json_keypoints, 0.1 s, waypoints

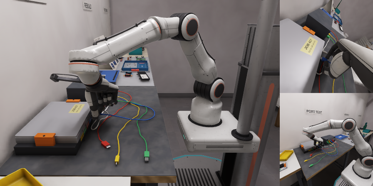R 566 197 39, -2 -4 -100, -14 -99 4, 0, tips 24 52 154, 25 83 156, 9 64 88, -14 62 79, -32 59 71. Base. Camera 403 935 417, 0 -94 -35, -100 0 0
{"arm": {"points": [569.0, 201.6, 158.7, 567.7, 206.8, 38.4, 564.9, 186.8, 39.3], "thumb": [24.1, 52.0, 154.2], "index": [25.5, 83.1, 156.4], "middle": [8.8, 63.9, 87.8], "ring": [-14.2, 62.0, 78.9], "little": [-31.6, 59.3, 71.5]}, "base": [0.0, 0.0, 0.000]}

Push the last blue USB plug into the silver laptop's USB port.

{"arm": {"points": [570.8, 202.5, 159.8, 569.6, 207.5, 39.5, 566.8, 187.7, 40.3], "thumb": [25.3, 61.5, 149.9], "index": [27.1, 73.2, 151.5], "middle": [8.8, 63.9, 87.9], "ring": [-14.3, 62.2, 78.8], "little": [-31.0, 59.3, 71.6]}, "base": [0.0, 0.5, 0.000]}
